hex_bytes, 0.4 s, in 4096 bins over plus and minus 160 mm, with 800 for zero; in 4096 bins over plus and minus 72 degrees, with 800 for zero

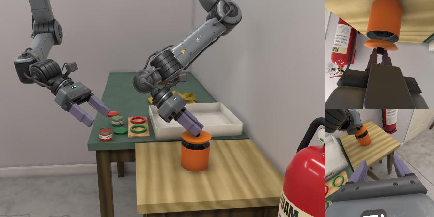R -189 308 787, 78 54 -32, -38 0 -93, 74. L 106 343 783, 75 61 -27, 34 0 94, 17. Base. Camera 464, 0 34 94, 100 -1 0

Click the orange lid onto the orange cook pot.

8008008008008008003718447FF826800800800FFF800800800
